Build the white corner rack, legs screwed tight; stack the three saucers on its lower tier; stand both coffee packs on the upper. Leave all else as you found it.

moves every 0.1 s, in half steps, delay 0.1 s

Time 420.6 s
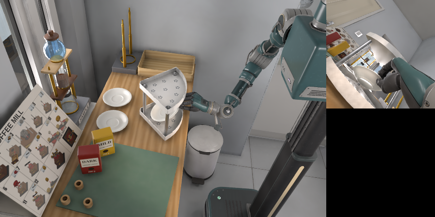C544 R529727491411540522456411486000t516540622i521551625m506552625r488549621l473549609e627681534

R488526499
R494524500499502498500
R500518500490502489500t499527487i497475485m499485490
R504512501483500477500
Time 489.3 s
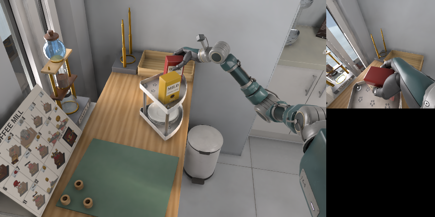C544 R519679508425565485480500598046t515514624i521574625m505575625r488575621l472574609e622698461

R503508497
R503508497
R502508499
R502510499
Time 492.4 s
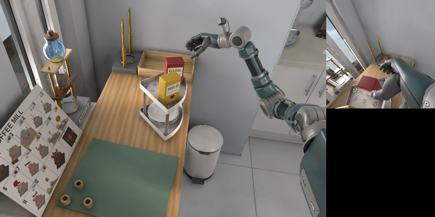C544 R542660513425564485480500598066t515506625i521587625m504587625r487588621l473590609e627693463

R587460514
R569468511
R540482504e511490505
R516492500
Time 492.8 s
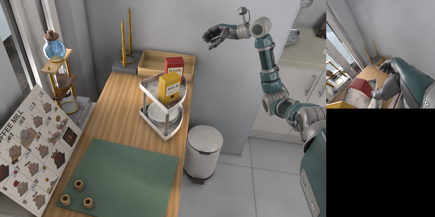C544 R557653516425564485480500598066t515506625i521587625m504587625r487588621l473590609e628692464

hold
hold
hold
hold
hold
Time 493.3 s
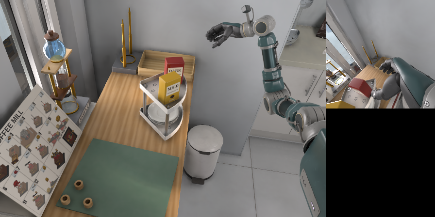C544 R559652517425564485480500598066t515506625i521587625m504587625r487588621l473590609e629691464

R499500498
hold
hold
hold
hold
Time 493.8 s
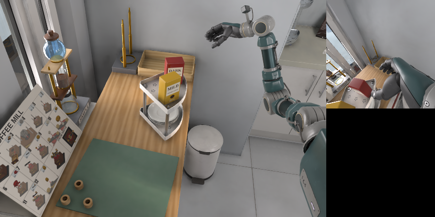C544 R558652517425564485480500598066t515506625i521587625m504587625r487588621l473590609e629691464

hold
hold
hold
hold
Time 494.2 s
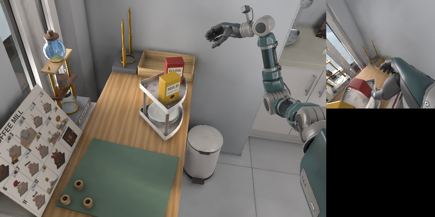C544 R558652517425564485480500598066t515506625i521587625m504587625r487588621l473590609e629691464

hold
hold
hold
hold
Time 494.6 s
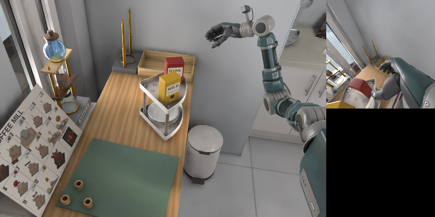C544 R558652517425564485480500598066t515506625i521587625m504587625r487588621l473590609e629691464

done
